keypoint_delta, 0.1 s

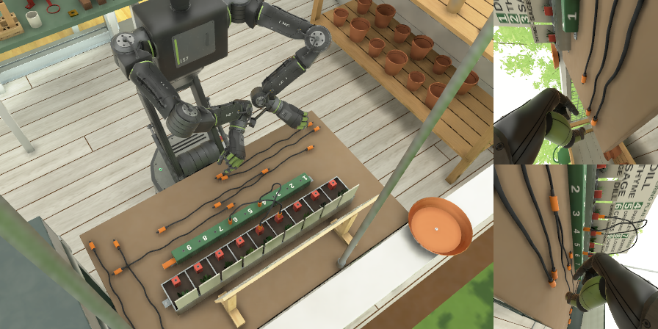R -51 1342 832, -66 61 -44, 55 -1 -84, 15, tips 15 26 125, 15 68 125, 7 43 74, -10 40 66, -21 40 59. L 259 1349 1055, 65 61 45, -57 0 82, 14, tips 15 -26 124, 15 -68 125, 7 -44 74, -10 -40 66, -21 -39 59. Base. Camera 2206, 2 85 53, 100 -3 0

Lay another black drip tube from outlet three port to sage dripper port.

R500505501503501496498500503t500500500i500501500m500500500r500500500l500500500 L500505500503501496498501503t500500500i500500500m500500500r500500499l500500499 B500500500
